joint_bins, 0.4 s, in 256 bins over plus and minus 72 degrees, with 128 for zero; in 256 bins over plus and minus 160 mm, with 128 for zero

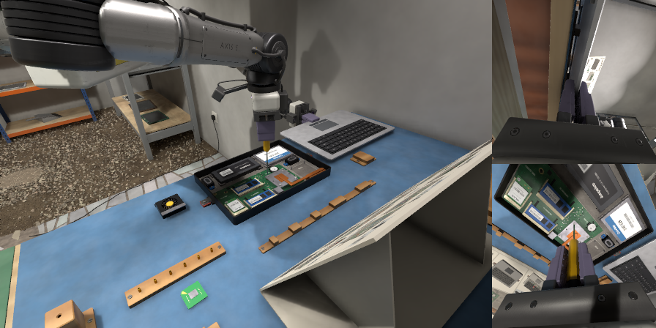R joints 92 32 -106 96 90 -75 -133, 542 -139 139, 0 0 -100, -28 96 0, 16. L joints 53 42 -94 69 -120 -37 100, 639 231 12, 75 -66 0, 0 0 100, 5. Torso joints 298. Base. Camera 659 -672 406, -26 80 -54, 96 26 -7

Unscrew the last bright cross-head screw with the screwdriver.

129 127 127 128 128 129 219 0 128 128 127 128 128 128 128 0 128 128 128 128
